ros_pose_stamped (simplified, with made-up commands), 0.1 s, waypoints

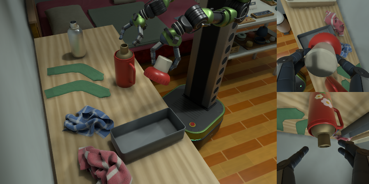R 535 -148 270, 76 12 -64, -16 99 0, 77, tips 0 -47 146, 12 47 147, -12 48 147. L 641 189 337, 50 11 -86, 62 -73 27, 57, tips 0 37 145, 12 -37 146, -12 -36 146. Base. Camera 1314 738 959, -52 -53 -67, -72 69 0
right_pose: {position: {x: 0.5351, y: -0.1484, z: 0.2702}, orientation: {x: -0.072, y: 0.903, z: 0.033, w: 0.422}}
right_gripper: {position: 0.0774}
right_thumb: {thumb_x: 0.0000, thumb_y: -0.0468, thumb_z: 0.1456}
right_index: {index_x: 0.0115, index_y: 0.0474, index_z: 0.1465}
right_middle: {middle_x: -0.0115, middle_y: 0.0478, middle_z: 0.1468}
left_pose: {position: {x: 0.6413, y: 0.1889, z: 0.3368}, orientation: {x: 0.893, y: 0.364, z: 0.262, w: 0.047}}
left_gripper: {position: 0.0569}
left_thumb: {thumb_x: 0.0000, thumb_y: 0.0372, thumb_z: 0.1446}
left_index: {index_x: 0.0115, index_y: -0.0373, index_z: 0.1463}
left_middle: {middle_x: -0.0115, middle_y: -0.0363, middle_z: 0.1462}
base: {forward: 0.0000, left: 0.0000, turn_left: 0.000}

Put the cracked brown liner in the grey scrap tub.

right_pose: {position: {x: 0.5629, y: -0.1423, z: 0.2461}, orientation: {x: -0.072, y: 0.903, z: 0.033, w: 0.422}}
right_gripper: {position: 0.0495}
right_thumb: {thumb_x: 0.0000, thumb_y: -0.0320, thumb_z: 0.1457}
right_index: {index_x: 0.0115, index_y: 0.0322, index_z: 0.1465}
right_middle: {middle_x: -0.0115, middle_y: 0.0329, middle_z: 0.1468}
left_pose: {position: {x: 0.6416, y: 0.1891, z: 0.3370}, orientation: {x: 0.893, y: 0.366, z: 0.258, w: 0.043}}
left_gripper: {position: 0.0420}
left_thumb: {thumb_x: 0.0000, thumb_y: -0.0003, thumb_z: 0.1324}
left_index: {index_x: 0.0115, index_y: -0.0039, index_z: 0.1357}
left_middle: {middle_x: -0.0115, middle_y: -0.0039, middle_z: 0.1364}
